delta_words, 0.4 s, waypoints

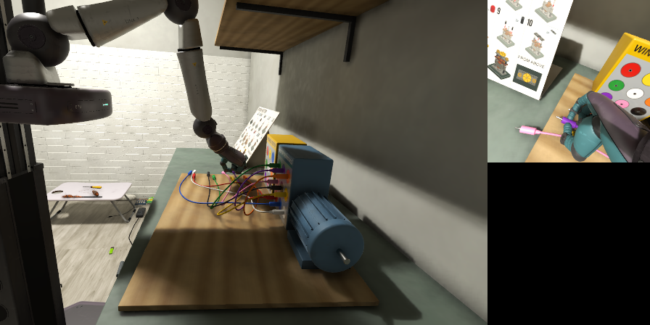R -21 305 950, -4 94 34, 99 0 12, 0, tips 19 36 106, 19 56 108, 7 44 63, -10 41 57, -21 41 51. Base. Camera 1154, 2 26 97, 100 -6 0

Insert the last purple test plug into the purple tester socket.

R right 3 up 27 near 23 tipnear 1 cw 25 tipleft 1 open 1t501520487i504479486m500501498r500502498l500502499 B500500500
